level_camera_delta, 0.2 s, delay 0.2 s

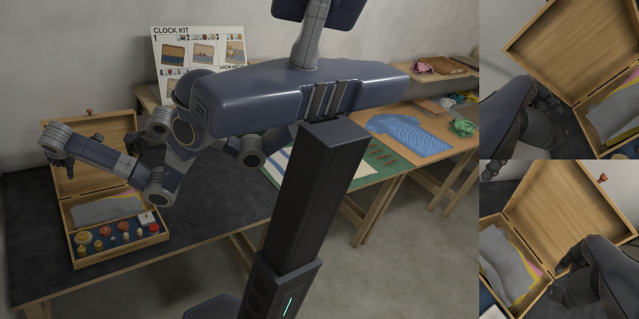R -251 735 926, 1 100 -1, -78 1 62, 10, tips 15 29 125, 15 65 125, 6 43 74, -10 40 66, -21 39 60. L -430 732 820, 0 100 0, 46 0 -89, 8, tips 15 -30 125, 16 -63 126, 6 -43 74, -10 -40 66, -22 -39 59. Base. Camera 996, 9 59 80, 99 -15 0

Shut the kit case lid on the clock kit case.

R500486500500500500501t500500500i500500500m500500500r500500500l500500500 L500487500500500500499t500500500i499500500m500500500r500500500l500500500
